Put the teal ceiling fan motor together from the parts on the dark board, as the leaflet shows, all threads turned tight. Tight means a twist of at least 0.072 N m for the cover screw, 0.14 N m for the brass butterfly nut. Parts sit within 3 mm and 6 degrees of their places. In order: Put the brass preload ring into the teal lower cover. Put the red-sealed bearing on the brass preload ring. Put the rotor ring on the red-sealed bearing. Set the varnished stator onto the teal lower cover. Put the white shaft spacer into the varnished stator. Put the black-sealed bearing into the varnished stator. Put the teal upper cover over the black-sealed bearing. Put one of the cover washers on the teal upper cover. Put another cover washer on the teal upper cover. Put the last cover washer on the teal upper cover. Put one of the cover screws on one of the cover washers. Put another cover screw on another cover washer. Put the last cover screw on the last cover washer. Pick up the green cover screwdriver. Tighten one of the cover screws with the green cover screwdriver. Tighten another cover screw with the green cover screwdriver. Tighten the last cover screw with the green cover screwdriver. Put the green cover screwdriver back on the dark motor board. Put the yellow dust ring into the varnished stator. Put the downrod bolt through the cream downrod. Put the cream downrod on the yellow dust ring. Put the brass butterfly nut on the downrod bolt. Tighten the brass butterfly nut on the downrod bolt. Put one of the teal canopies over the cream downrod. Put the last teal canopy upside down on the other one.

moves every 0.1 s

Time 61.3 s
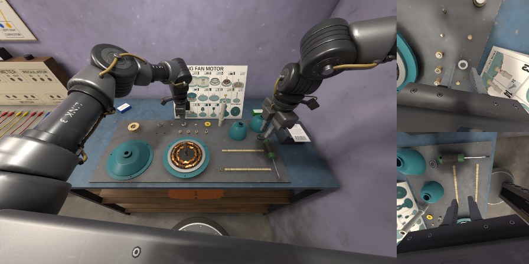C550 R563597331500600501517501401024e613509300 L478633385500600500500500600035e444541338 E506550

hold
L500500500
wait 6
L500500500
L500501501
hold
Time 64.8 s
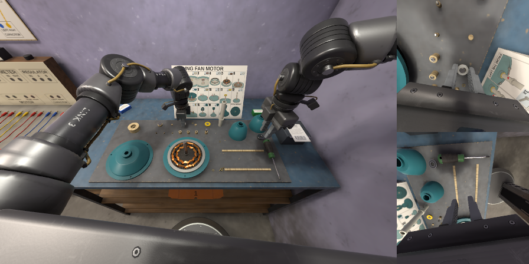C550 R563597331500600501517501401024e613509300 L478641386500600500500500600025e446547338 E506550

L500487499
L501474496
L503461485
L506459470
L509461456e472463495
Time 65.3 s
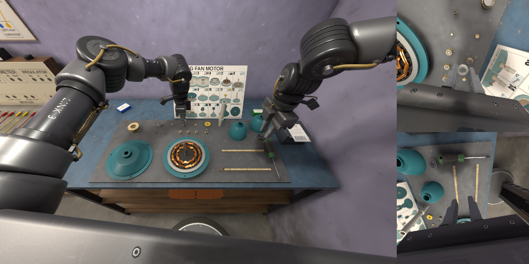C550 R563597331500600501517501401024e613509300 L479627378500600501500499600025e440537337 E506550

L510467448500500500500e474468494
L511471444e479473494
L512472443e484477494
L512473443e490477493
L512473443e495476492
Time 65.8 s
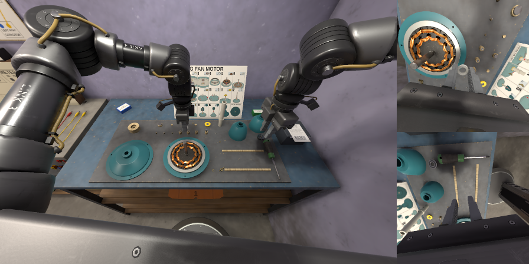C550 R563597331500600501517501401024e613509300 L485613352500600501500499600025e430523334 E506550

L512472443e501469489
L511474445e505470489
L509485455e506479492
L506496468e506493497
L504502484
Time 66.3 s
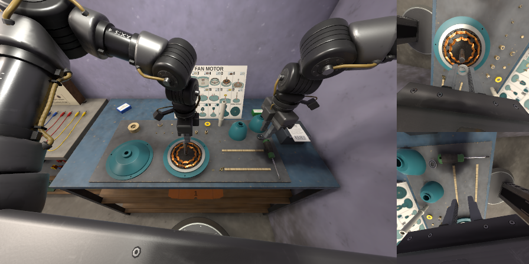C550 R563597331500600501517501401024e613509300 L489605331500600501500499600025e432513331 E506550

hold
L500501499
hold
hold
hold
hold
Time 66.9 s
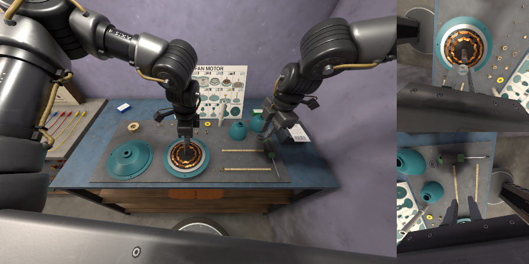C550 R563597331500600501517501401024e613509300 L489605330500600500500500600025e432513331 E506550

hold
hold
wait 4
L494504500
L489507500
L489509500
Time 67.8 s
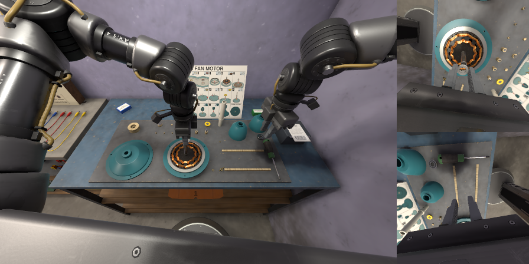C550 R563597331500600501517501401024e613509300 L486607330500600500500500600025e430514331 E506550

L493509500
L497509500
L499508499
hold
L500502500
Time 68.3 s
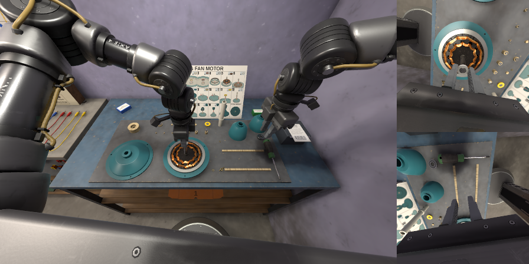C550 R563597331500600501517501401024e613509300 L485611330500600500500500600025e429517332 E506550

hold
hold
hold
L500512500
L500526500
L500540500
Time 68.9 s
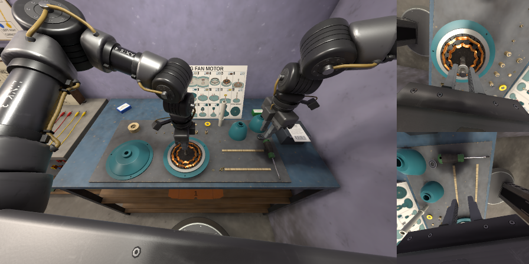C550 R563597331500600501517501401024e613509300 L485617330500600500500500600025e430520334 E506550

L500544500
L500538499e505527508
L500527499e504519505
L500513500e502508502
hold
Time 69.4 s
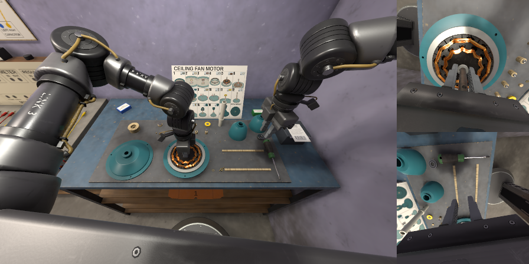C550 R563597331500600501517501401024e613509300 L485631330500600500500500600025e432532337 E506550

hold
hold
L500500500500500500510
L500500500500500500506
hold
hold
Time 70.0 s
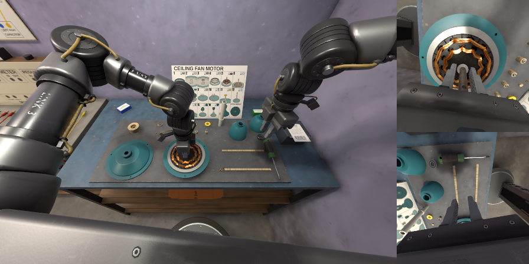C550 R563597331500600501517501401024e613509300 L485631330500600500500500600031e432532337 E506550

hold
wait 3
R506509508500493500520 L500486500500500500527
R512520518500486500500 L500471500
R520533529500477500500 L497453502
R525540535500471500500 L490448505500501500500
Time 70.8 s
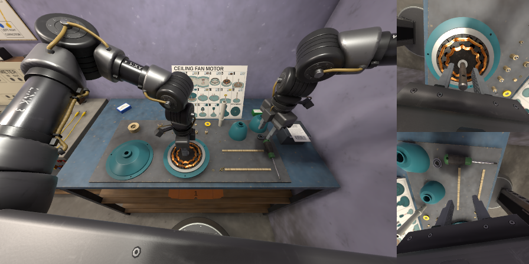C550 R567603337500600500533501406044e614513302 L485621331500600501500499600049e430525335 E506550

R528545539500468499500e497526515 L472461512500502500500e466469486
R528546541501467499500e493527516 L453483520499503500500
R527546542501467499500e493532516 L440502524499504500500
R526545540501468500500e494539516 L436510523500505500500
R522540532501474500500e494538514 L436513516500505500500
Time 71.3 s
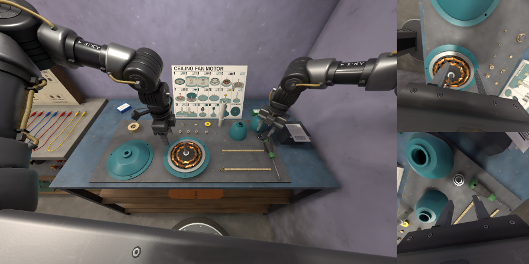C550 R580625356500600500577500436044e611528310 L464613339501600500506500600058e409519329 E506550

R516532521501482500500e495530510 L436512507500505501500
R508518510501490500500e498519505 L436511496500504501500
Re499507502 L435511487500504500500
L436512480500504500500
R499499500 L441512477500505500500
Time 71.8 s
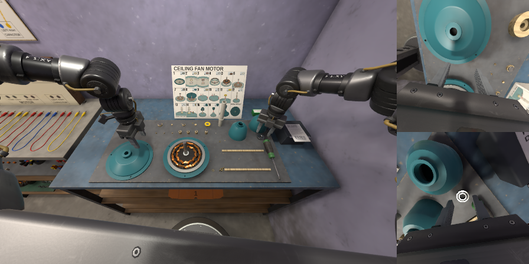C550 R584634362500600500587500450044e610537312 L435618338501600500512500599058e380524317 E506550

L451510478
L463507483500503501500
L480503490
L492501496
hold
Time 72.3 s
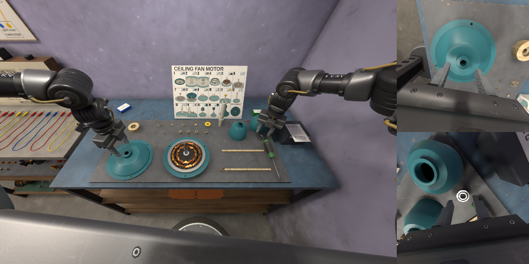C550 R584634362500600501587500450044e610537313 L417622330500600500518500598058e367529306 E506550

hold
hold
L500500500
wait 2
R500509500
R499518500
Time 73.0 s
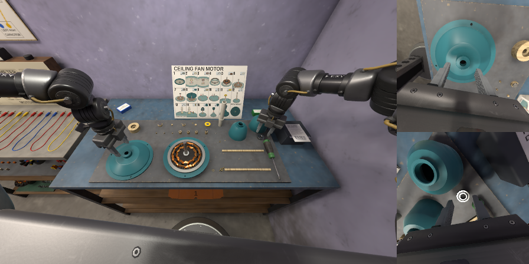C550 R584635362500600501586501450044e610537313 L417622330500600500518500598058e367529306 E506550

R499522499
R499518500
R500510500
hold
hold
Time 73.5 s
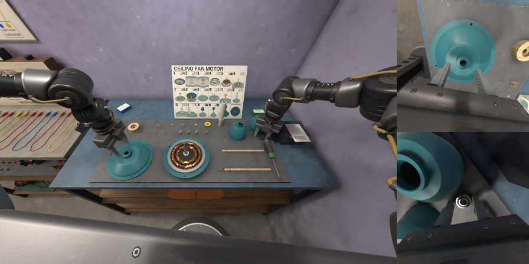C550 R584642362500600500587500450044e609542314 L417622330500600500517500598058e367529306 E506550

R500500499500500500476
hold
R500500500
hold
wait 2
R500487500
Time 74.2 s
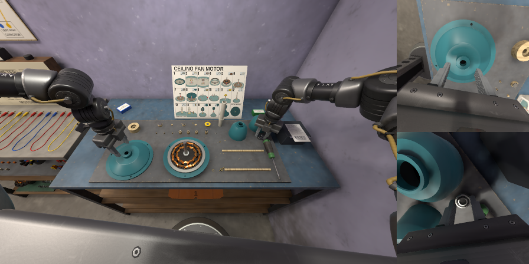C550 R584642362500600500587500450033e609542314 L417622330500600500517500598058e367529306 E506550

R498474499
R489459496
R477454491
R461460486
R450472482e481480505
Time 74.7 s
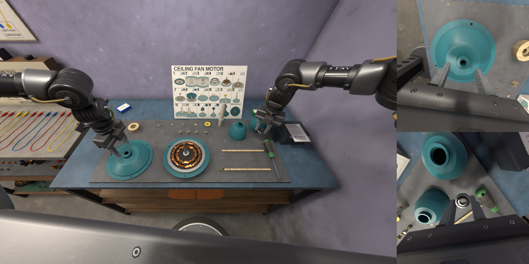C550 R576625359500600501586501450033e608531312 L417622331500600500517500598058e367529306 E506550

R443482480e475485508
R441484480e471488510
R441485479e469490510
R442485479e466490510
R441486479
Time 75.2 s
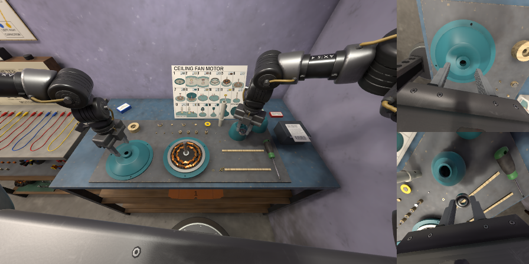C550 R548617349500600501586500450033e595525316 L417622330500600500517500598058e367529306 E506550

R441486479
R441486479
R441486479e453485504
R442486479e449480500
R441485479e448482498
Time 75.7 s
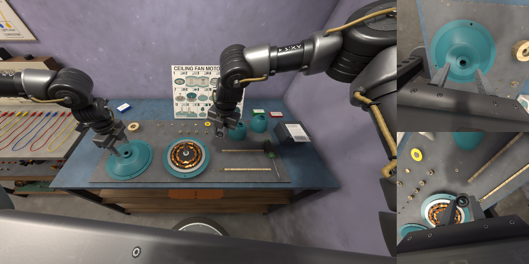C550 R519610339500600501586500450033e573519319 L417622330500600500517500598058e367529306 E506550

R442485479e450489497
R442485480e450493496
R442486479e448493493
R444488480
R456495484
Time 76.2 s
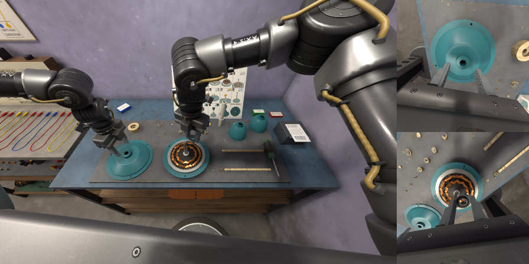C550 R491603329500600500586500450033e549514316 L417622330500600500517500598058e367529306 E506550

R470503489
R485505495
hold
hold
hold
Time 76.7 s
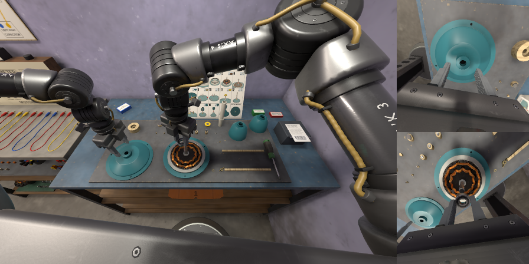C550 R483604327500600500586500450033e541516315 L417622330500600500517500598058e367529306 E506550

hold
hold
hold
hold
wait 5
R504503505
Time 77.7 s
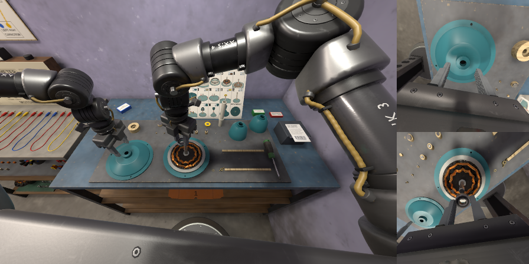C550 R483604327500600500587500450033e541516315 L417622330500600500517500598058e367529306 E506550

R507507509
R507509510
R504509506
R502509503
R500508501
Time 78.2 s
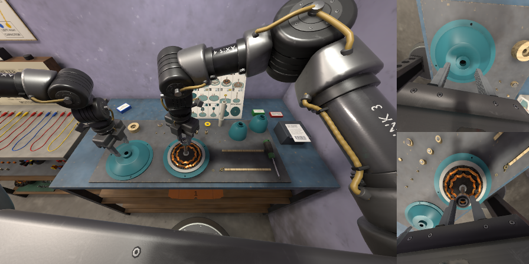C550 R485608330500600500586500450033e543518317 L417622330500600500517500598058e367529306 E506550

R500505500
hold
hold
R500506500
R500510499
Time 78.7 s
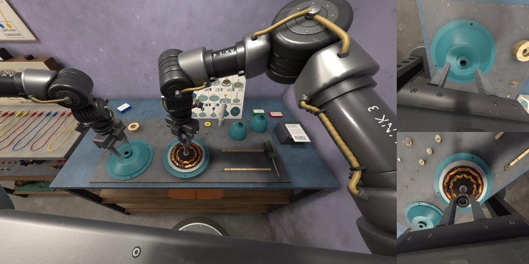C550 R485609331500600501586501450033e543519317 L417622331500600500517500598058e367529306 E506550

R500510499
hold
hold
R500504500499500499510
R500501500499500499508
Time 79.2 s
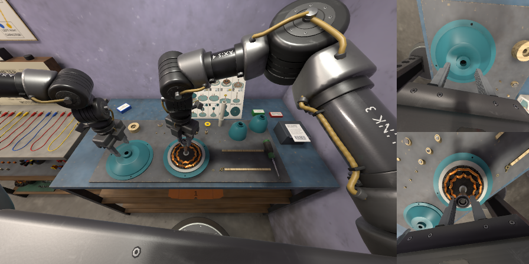C550 R485610330500600501587500450034e542520318 L417622331500600500517500598058e367529306 E506550

R500500500
hold
hold
R501498499
R501494500
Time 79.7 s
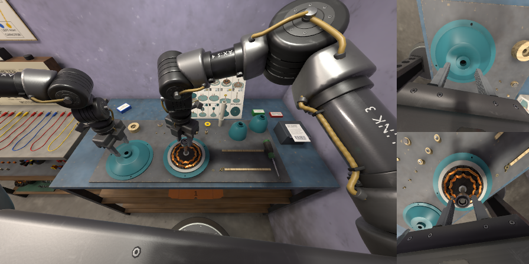C550 R485610330501600500587500450041e542520317 L417622330500600500517500598058e367529306 E506550

R500490500
R500491500
hold
hold
hold
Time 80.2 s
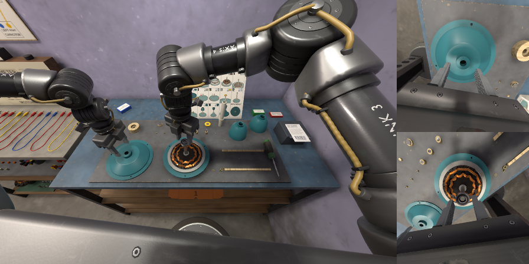C550 R485607330500600500587500450041e542518317 L417622330500600500517500598058e367529306 E506550

R500500500500500500478
hold
hold
hold
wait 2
R500501500
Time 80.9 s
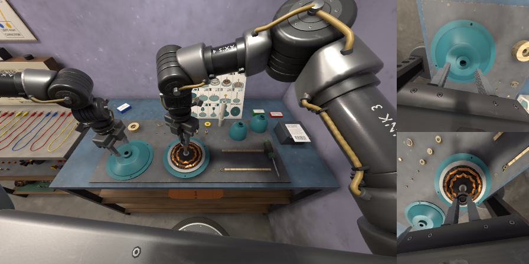C550 R485607330500600500587500450019e542518317 L417622330500600500517500598058e367529306 E506550

R500508500
R500515500
R501520500
R501523500
R501523500
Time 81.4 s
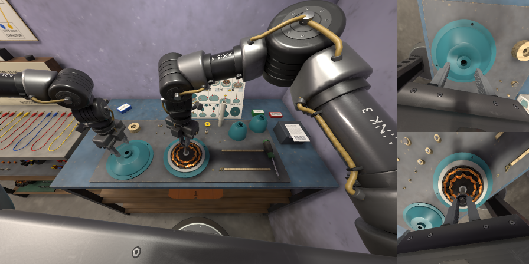C550 R485612331500600501586500450019e542521319 L417622331500600500517500598058e367529307 E506550

hold
hold
R501511500
hold
R501514500
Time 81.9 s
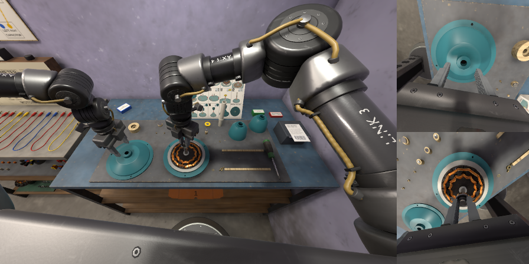C550 R485612331500600501586500450019e542522319 L417622331500600500517500598058e367529307 E506550

R501521500
R501523500
R500519500
hold
R501511500
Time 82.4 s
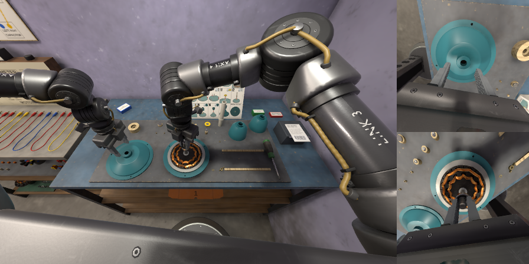C550 R485616331500600501586500450019e541524319 L417622331500600500517500598058e367529307 E506550

hold
R501512500
R501517500
R501523500
R501522500
hold
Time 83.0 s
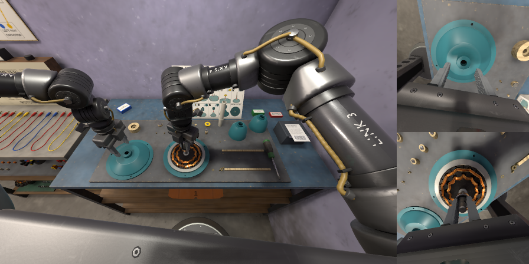C550 R485619331500600501586500450019e541527320 L417622331500600500517500598058e367529307 E506550

hold
hold
R501518500
R501523501
R501523500
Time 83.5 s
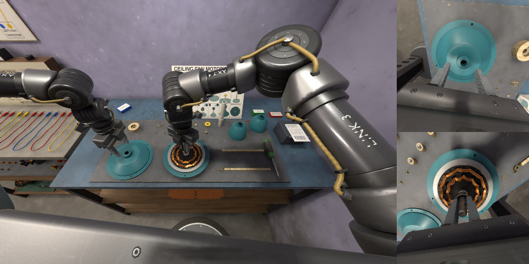C550 R485622331500600501586500450019e541529320 L417622331500600500517500598058e367529307 E506550

Re498507501
hold
hold
hold
R501517500
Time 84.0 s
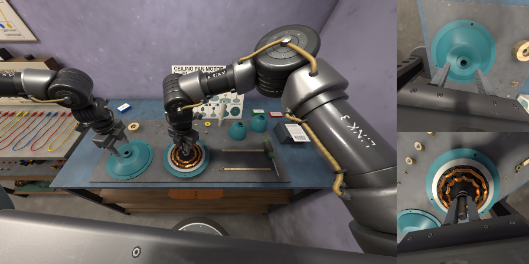C550 R485623331500600501586500450019e540529320 L417622331500600500517500598058e367529307 E506550

R501523500
R501523500
hold
hold
hold
R501515500
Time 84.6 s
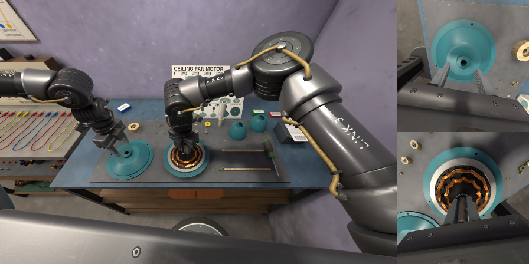C550 R485627331500600501586500450019e540531321 L417622331500600500517500598058e367529307 E506550

R501518500
R501518500
hold
hold
hold
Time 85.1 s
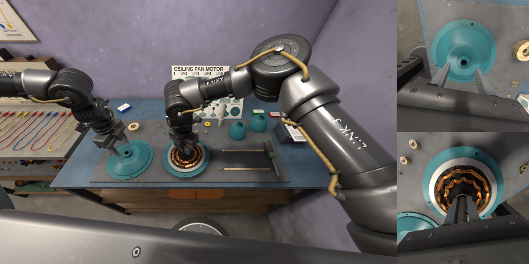C550 R485628331500600501586500450019e540532321 L417622331500600500517500598058e367529307 E506550

R501502500 L500511503
R501488500499500500500 L500520504
R501466500 L500525503
R504446499500501500500 L501521501e502509506
R519443499500506500500 L501517499e502507505
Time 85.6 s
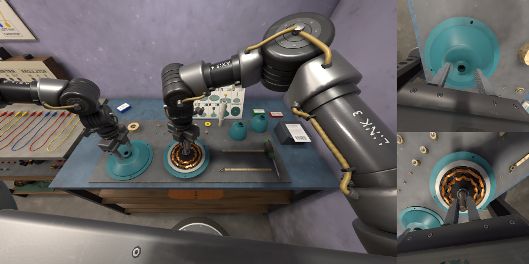C550 R487614330500600500586500449019e542524319 L417630331500600500518500598058e368533308 E506550

R535452499500511500500 L501514499e500506503
R551470501500516500500e552477499 L501509500e499505502
R560484502500519500500e556478497 Le500502500
R565491502499521500500e560482495
R564493501499521500500e560489493 L500500500
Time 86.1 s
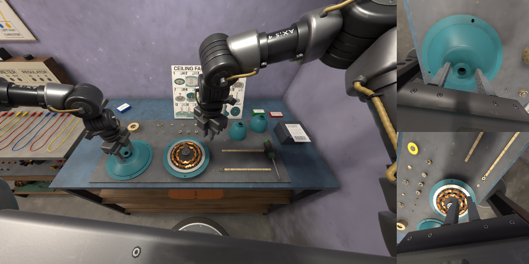C550 R512602331500600500568500426019e565512317 L417634331500600500517500598058e368535309 E506550

R564493500499521500500e561496492
R565494501500521500500e560497488
R565494501500521500500
R565494501500521500500
R564494500499520499500e550490475
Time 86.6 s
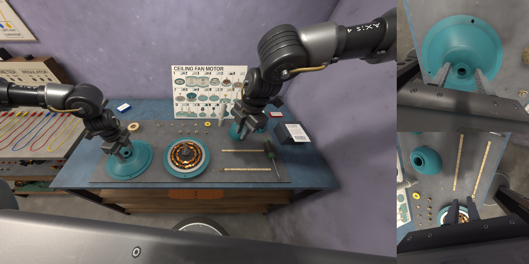C550 R543599331499600501538501408019e595510310 L417634331500600500517500598058e368535309 E506550

R561494501500519499500e544488472
R551494501500517499500e537491475
R539496501500513500500
R522498501500507500500
R509499500
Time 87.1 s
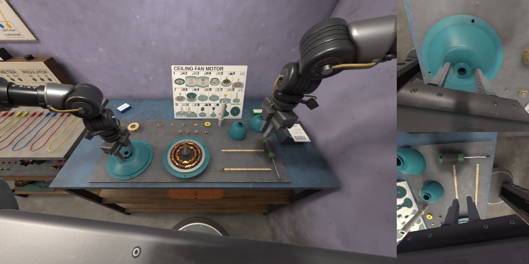C550 R562597332500600500518501402019e612508300 L417633331500600500517500598058e368535309 E506550

R501500500
hold
hold
L501500500500500500460
L501500500500500500460
